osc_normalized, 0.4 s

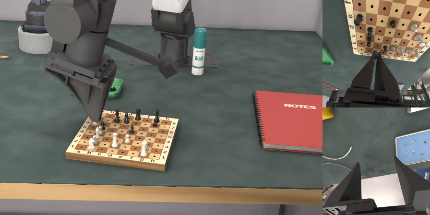R 398 -293 120, -3 2 -100, 3 100 1, 75. L 396 157 29, -7 -23 -97, 97 -26 -1, 7. Camera 1183 220 423, -90 5 -43, 3 100 5

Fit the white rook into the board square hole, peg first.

[0.000, 0.000, 0.000, 0.000, 0.000, 0.000, -1.00, 0.000, 0.000, 0.000, 0.000, 0.000, 0.000, 0.42]
